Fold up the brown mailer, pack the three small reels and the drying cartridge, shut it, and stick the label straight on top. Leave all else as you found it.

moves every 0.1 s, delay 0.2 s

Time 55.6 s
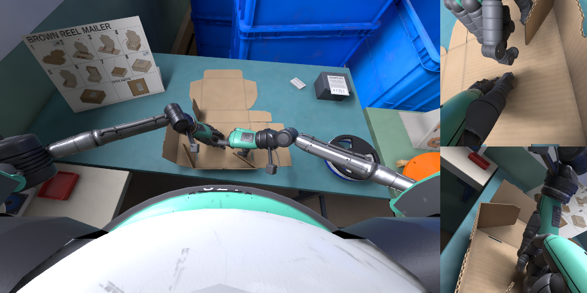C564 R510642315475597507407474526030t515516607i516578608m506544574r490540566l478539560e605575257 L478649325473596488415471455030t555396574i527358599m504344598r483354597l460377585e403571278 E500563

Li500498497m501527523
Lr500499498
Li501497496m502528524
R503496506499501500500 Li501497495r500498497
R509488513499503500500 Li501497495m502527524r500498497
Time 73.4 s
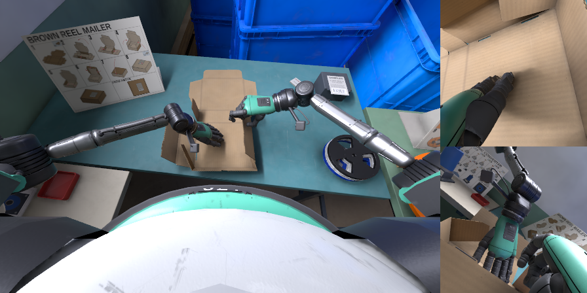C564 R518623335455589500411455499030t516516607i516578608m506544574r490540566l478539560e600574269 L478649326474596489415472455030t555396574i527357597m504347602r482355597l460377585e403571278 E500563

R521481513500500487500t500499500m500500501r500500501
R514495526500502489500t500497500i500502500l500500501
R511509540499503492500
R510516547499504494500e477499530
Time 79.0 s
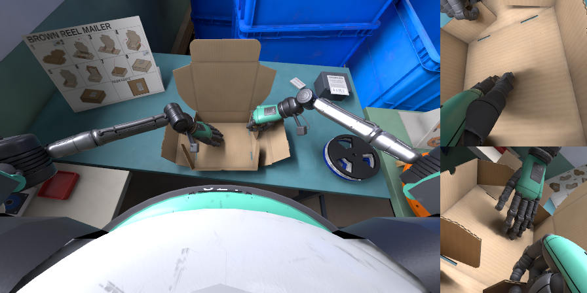C564 R536643339487599502401487508000t514537607i520550607m506545563r490543556l478542551e602571271 L478649326473596489415471455030t555396574i527357597m504346601r482355597l460377585e403571278 E500563

hold
Lm504528522
hold
L493517495
L498510496491500512500m504527522
L504501496491499512500
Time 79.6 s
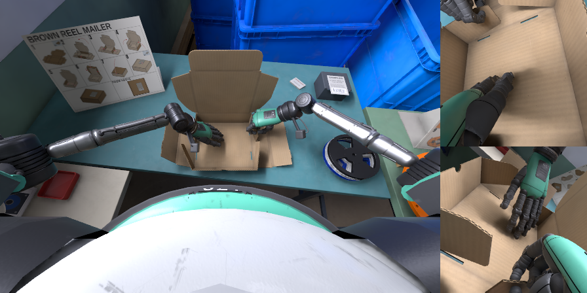C564 R536645338486599502401486508000t514536606i520550606m506545563r490543556l478542551e602572270 L479649326473596489416471455030t555396574i527357597m503346601r482355597l460377585e403571279 E500563

L508494497492498511500m505526521
L510489498m506524518
L512485499494499507500m506521514
L512482500m503512507
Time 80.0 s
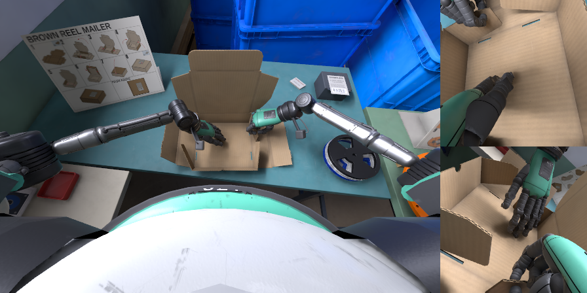C564 R536645338486599501401486508000t514536606i520550607m506545563r490543556l478542551e602572269 L481645325470594486418467454026t555396574i527357597m503355610r482355597l460377585e405571280 E500563

L508474499497499503500m500491495e504491511
L501467495m497480486
L492462489m496478483
L487460485500499500500m497486487
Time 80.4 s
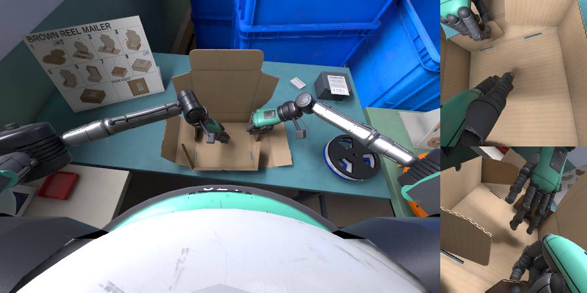C564 R536645338486599502401486508000t514536606i520550607m506545563r490543556l478542551e602572269 L485637323465592481421460454017t555396574i527357597m508372623r482355597l460377585e409570284 E500563

L498473480504496493500m498492492
L512492475509493486500m500495494
L521503472513492482500
L524506471514491480500m500498498
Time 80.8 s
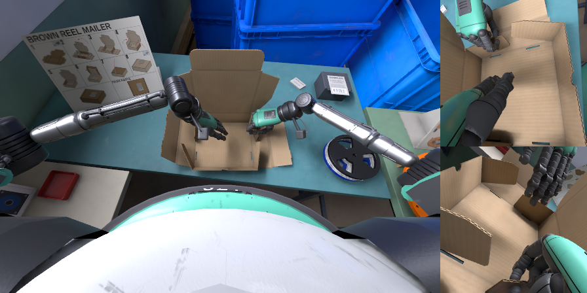C564 R537645338486599502401486508000t514536606i520550607m506545563r490543556l478542551e602572269 L483622316469594483420465451028t555396574i527357597m504350605r482355598l460377585e401565281 E500563

L525507471514491479500
L524507472514492479500
L517504481509495486500
hold
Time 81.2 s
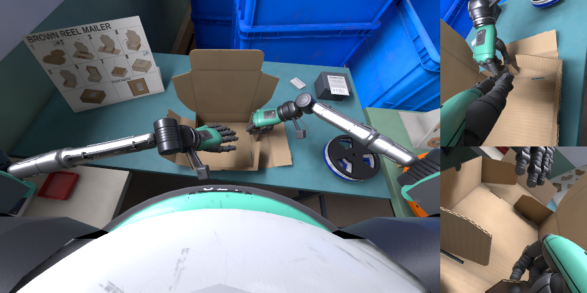C564 R536645338486599502401486508000t514536606i520550607m506545563r490543556l478542551e602572269 L493624305498600501423499437030t555396574i527357597m504346602r482355598l460377586e393570267 E500563

L502501501501500499500
L500501502500500500500
L500501502
hold
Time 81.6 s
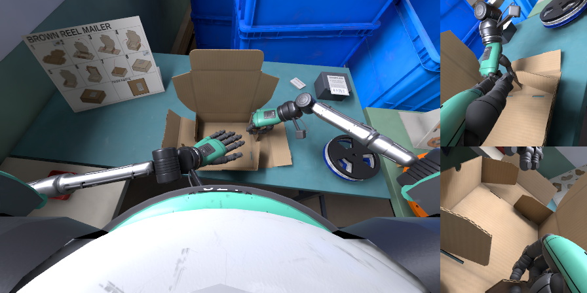C564 R536645338486599502401486508000t514536606i520550607m506545563r490543556l478542551e601572269 L498625300510599510426514434030t555396574i527357597m504347602r482355598l460377586e392573259 E500563

hold
hold
hold
L500501504
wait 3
